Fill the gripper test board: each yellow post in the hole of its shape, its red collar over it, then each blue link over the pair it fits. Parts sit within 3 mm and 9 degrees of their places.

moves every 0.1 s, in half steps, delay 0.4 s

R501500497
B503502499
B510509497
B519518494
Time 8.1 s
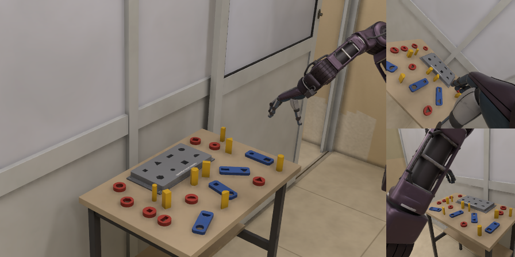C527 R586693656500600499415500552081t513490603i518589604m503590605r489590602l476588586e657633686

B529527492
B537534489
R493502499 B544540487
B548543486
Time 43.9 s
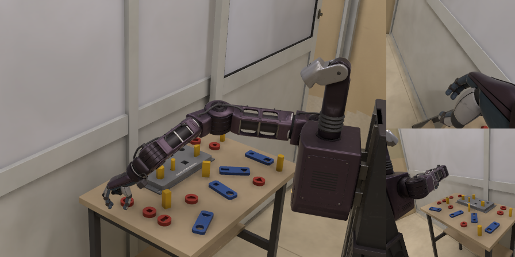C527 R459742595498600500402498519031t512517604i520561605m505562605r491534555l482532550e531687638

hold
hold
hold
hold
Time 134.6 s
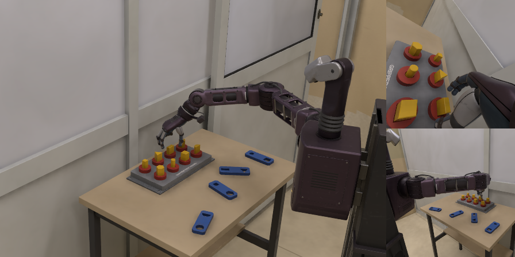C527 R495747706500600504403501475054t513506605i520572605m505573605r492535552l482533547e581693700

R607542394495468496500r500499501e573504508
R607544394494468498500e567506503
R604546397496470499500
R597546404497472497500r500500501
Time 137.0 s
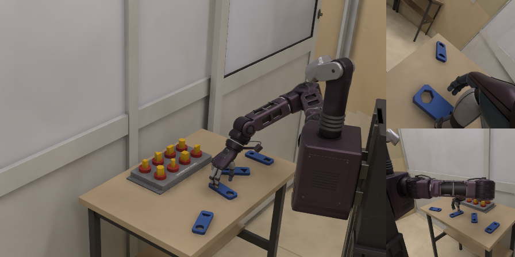C527 R541758661500600500424500435054t513506605i520573605m505573605r492534556l482533550e614694705

R500514497t500504500i500495500m500495500
R500506497i500495500m500495500
Rt500504500i500495500m500495500r500501500
Rt500504500i500495500m500495500
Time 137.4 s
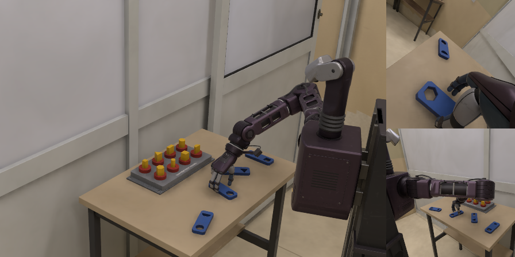C527 R541763661500600500424500435049t513509605i520571605m505570605r492534555l482533550e612695705

Rt500499500i500494500m500500499
Rt500505499i500498499m500498499
R496488499t501514498i499495499m500494499r500500498l500500498
R489464501t501523495i499492498m500490497
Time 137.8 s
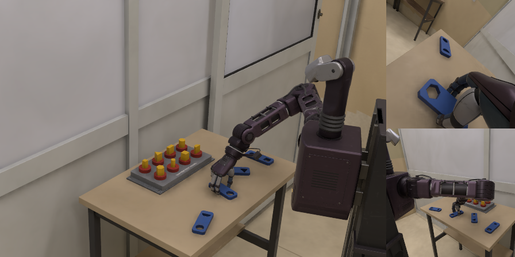C527 R541765661500600500424500435040t513512605i520565606m505565606r492533556l482533550e611695705

R466444505500498500500t501522495i499490498r500500497l501500498
R437434511500494500500t501522495i499488498m499488497l501501498
R406434516500490500500m499488497r500500498e428484500
R389434520500488500500r500500498l500500498e410480496
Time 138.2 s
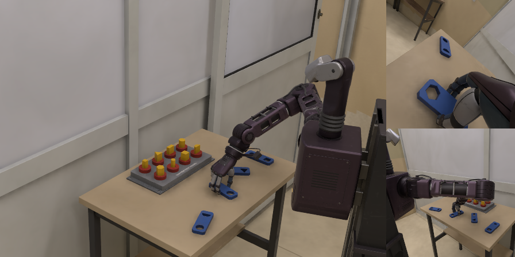C527 R541765661500600500424500435038t513512605i520563605m505563605r492534555l482533550e611695705

R382438522501488498500t502522495i499489498r500500498l500500498
R381442523501488498500
R378456523500486500500r500500498l500500498
R374474525500486500500
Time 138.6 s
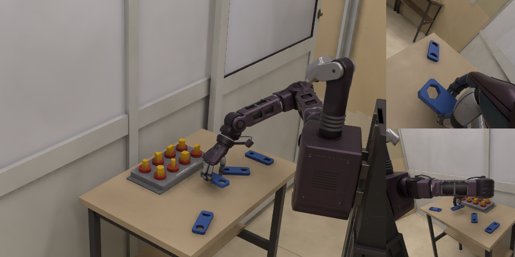C527 R531753663500600500426500432037t513514604i520563605m505563605r492534552l483534547e605693705

R373492524502486501500
R375502524502488501500r500501498l500501499e377510434
R392510520502490501500
R417514515502492501500
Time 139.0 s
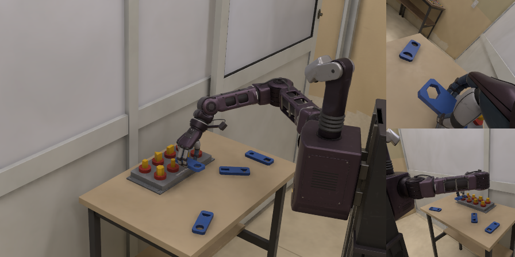C527 R509743668501600500432501426037t513513605i520563605m505563605r492534550l482534545e586690702

R450518509
R476510506
Rr499501499
hold
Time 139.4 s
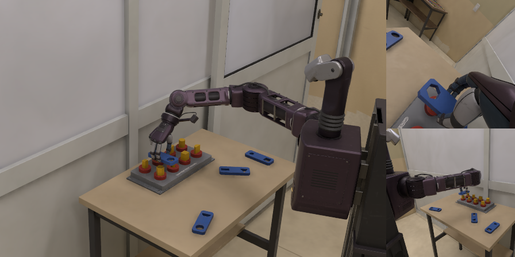C527 R486742673501600499439500421037t513513605i520563605m505563605r492535548l482534543e563692690

hold
hold
hold
R504498498
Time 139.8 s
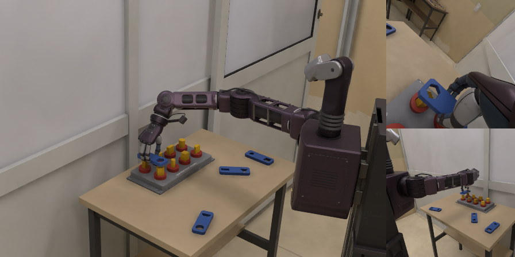C527 R479744674501600500441500419037t513513605i520563605m505563605r492535547l482535543e555694684

hold
hold
hold
R503506497502500504500
R503514497502500507500
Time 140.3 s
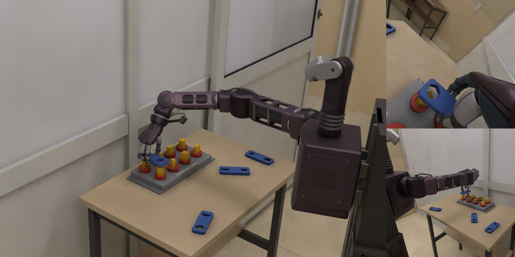C527 R479744674501600500441501420037t513513605i520563605m505563605r491536547l482535543e555694684

R504518498
R503514497
R501514496
R500514497
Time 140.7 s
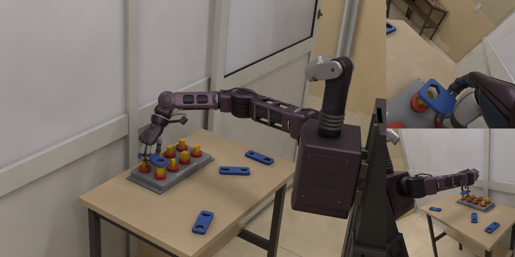C527 R479746674499600501441500420037t513513605i520563605m505563605r491536547l482535543e556695685

R501520498
R501526498502500501500
R503530497
R503528497
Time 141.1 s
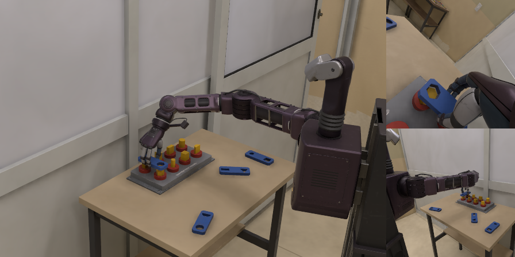C527 R479748674498600501441500420037t513513605i520563605m505563605r491536547l482535543e557696685

R501516498
R501506498
hold
hold
